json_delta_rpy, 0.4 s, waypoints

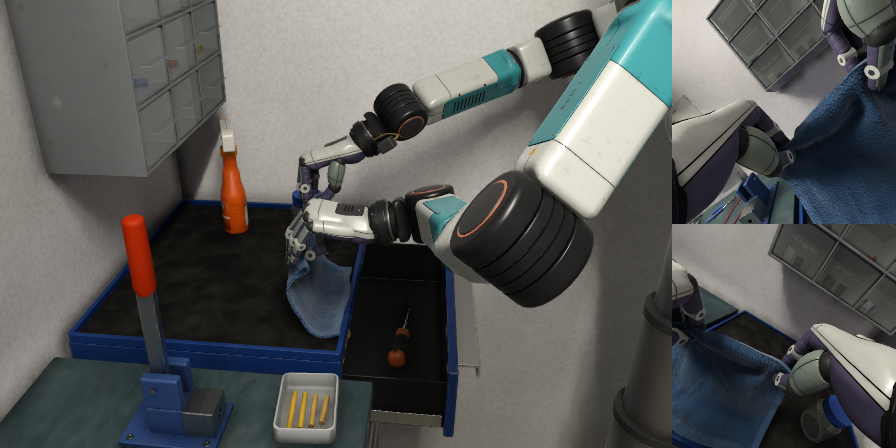R 530 296 298, 6 30 -95, 75 61 24, 0, tips 14 41 123, 20 54 121, 4 51 125, -12 48 119, -28 50 106. L 440 404 288, 49 40 -77, -60 -49 -63, 0, tips 15 -39 122, 19 -53 121, 5 -51 124, -13 -48 119, -28 -50 106. Camera -232 933 765, 66 -60 -45, -68 -73 -2

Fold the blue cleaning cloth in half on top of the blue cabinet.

{"right": {"position": {"x": -24.1, "y": -19.5, "z": 46.8}, "rotation": {"roll": -10.2, "pitch": 12.4, "yaw": -0.9}, "thumb": {"thumb_x": 3.1, "thumb_y": 21.0, "thumb_z": -9.7}, "index": {"index_x": -0.5, "index_y": -11.0, "index_z": -4.2}, "middle": {"middle_x": 0.5, "middle_y": -9.3, "middle_z": -4.5}, "little": {"little_x": 0.1, "little_y": -0.1, "little_z": 0.2}}, "left": {"position": {"x": -21.2, "y": -17.5, "z": 48.0}, "rotation": {"roll": -9.1, "pitch": 10.7, "yaw": -0.9}, "thumb": {"thumb_x": 4.4, "thumb_y": -30.3, "thumb_z": -16.2}, "index": {"index_x": 0.9, "index_y": 17.4, "index_z": -7.3}, "middle": {"middle_x": 0.3, "middle_y": 10.1, "middle_z": -5.2}, "ring": {"ring_x": 0.1, "ring_y": -0.4, "ring_z": -0.2}, "little": {"little_x": -0.1, "little_y": 0.0, "little_z": 0.0}}}
